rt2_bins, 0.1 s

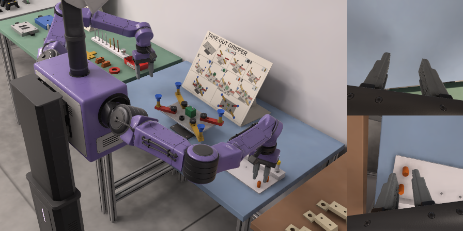R 433 -514 906, 0 0 -100, -38 93 0, 26. L 504 241 971, 0 0 -100, -94 34 0, 52. Base. Camera -562 -1171 1938, 55 62 -56, 75 -66 1

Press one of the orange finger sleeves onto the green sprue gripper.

0 128 128 128 128 128 128 184 128 128 128 128 128 128 114 128 128 128
